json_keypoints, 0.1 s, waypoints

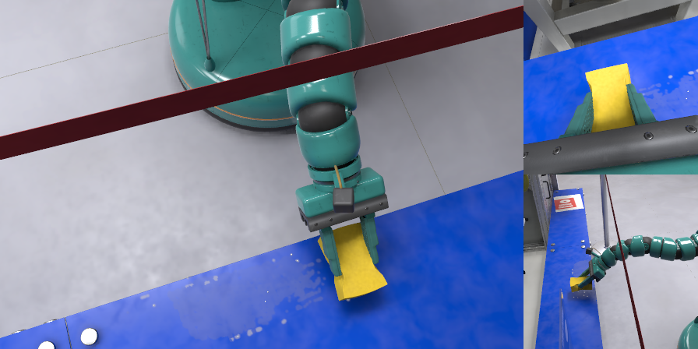R 749 -130 70, 78 0 -63, 0 -100 0, 44. Camera 841 -304 830, -31 11 -94, 31 95 1
{"arm": {"points": [656.0, -129.9, 144.9, 749.5, -98.1, 69.5, 749.2, -162.5, 69.5]}}

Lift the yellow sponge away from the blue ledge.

{"arm": {"points": [654.9, -131.1, 146.0, 748.4, -100.3, 70.6, 748.1, -162.8, 70.6]}}
